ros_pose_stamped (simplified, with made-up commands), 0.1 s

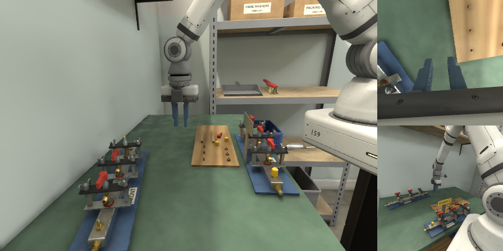R 515 -237 127, 0 0 -100, -90 44 0, 22. Base. Camera 643 373 320, -23 -92 -31, -97 25 -3
pose: {position: {x: 0.5155, y: -0.2366, z: 0.1269}, orientation: {x: -0.528, y: 0.849, z: 0.001, w: 0.003}}
gripper: {position: 0.0223}
base: {forward: 0.0000, left: 0.0000, turn_left: 0.000}

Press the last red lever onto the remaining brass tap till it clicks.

pose: {position: {x: 0.4708, y: -0.2626, z: 0.1167}, orientation: {x: -0.502, y: 0.865, z: 0.000, w: -0.002}}
